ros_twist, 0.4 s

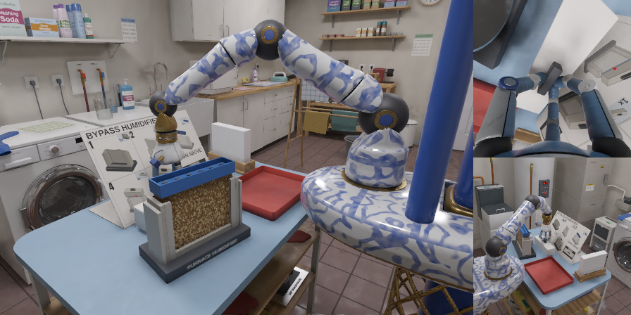R 559 260 912, -1 0 -100, 100 -6 -1, 9, tips 0 -19 145, 6 7 143, -6 6 143. Base. Camera -57 785 1294, 55 -76 -34, -81 -58 -1

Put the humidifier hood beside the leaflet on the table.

twist: {linear: {x: 0.001, y: 0.000, z: -0.008}, angular: {x: 0.00, y: 0.00, z: 0.00}}
gripper: {position: 0.017}
thumb: {thumb_x: 0.000, thumb_y: 0.000, thumb_z: 0.000}
index: {index_x: 0.000, index_y: 0.000, index_z: 0.000}
middle: {middle_x: 0.000, middle_y: 0.000, middle_z: 0.000}
cmd_vel: {linear: {x: 0.000, y: 0.000}, angular: {z: 0.000}}
